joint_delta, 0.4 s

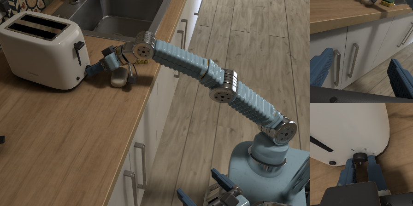R joints -33 52 -43 25 15 55 20, 776 -58 944, 84 15 -53, -4 -94 -33, 23. L joints 1 -33 -16 111 40 67 105, 344 285 952, 67 -67 -31, -70 -71 3, 94. Torso joints 241. Camera 371 630 1597, 17 -66 -73, -97 -25 1

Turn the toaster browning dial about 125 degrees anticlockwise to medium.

R460525439499414499451494 L500499500500500500500500
